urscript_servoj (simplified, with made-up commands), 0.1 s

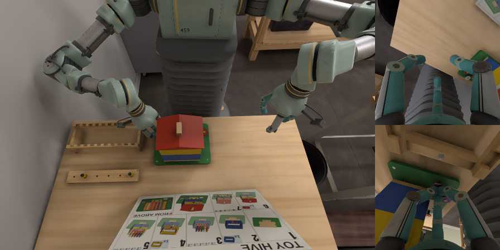R joints 67 45 -73 120 -131 97 51, 433 -137 49, 6 29 -96, -98 18 -1, 0, tips 0 -7 147, 6 5 147, -6 3 149. L joints 103 53 -91 115 -119 117 -1, 435 261 190, 0 1 -100, 92 -40 0, 57, tips 0 37 147, 31 -18 146, -32 -18 147. Torso joints 320. Base. Camera 734 23 705, -46 -6 -89, -7 100 -3
right: servoj([1.1711, 0.7900, -1.2740, 2.0870, -2.2922, 1.6995, 0.8953])
right: rq_move(255)
right: set_thumb([0.000, -0.007, 0.147])
right: set_index([0.006, 0.005, 0.147])
right: set_middle([-0.006, 0.003, 0.149])
left: servoj([1.7955, 0.9239, -1.5940, 2.0029, -2.0698, 2.0404, -0.0113])
left: rq_move(152)
left: set_thumb([0.000, 0.037, 0.147])
left: set_index([0.031, -0.018, 0.146])
left: set_middle([-0.032, -0.018, 0.147])
set_torso([0.320])
set_base([0.000, 0.000, 0.0000])

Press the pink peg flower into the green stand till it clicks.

right: servoj([1.1648, 0.7846, -1.2779, 2.0777, -2.2931, 1.6944, 0.8935])
right: set_thumb([0.000, 0.001, 0.144])
right: set_index([-0.003, -0.002, 0.142])
right: set_middle([0.006, -0.004, 0.142])
left: servoj([1.7957, 0.9221, -1.5950, 1.9983, -2.0695, 2.0408, -0.0145])
left: set_index([0.032, -0.018, 0.146])
set_base([0.000, 0.000, 0.0004])
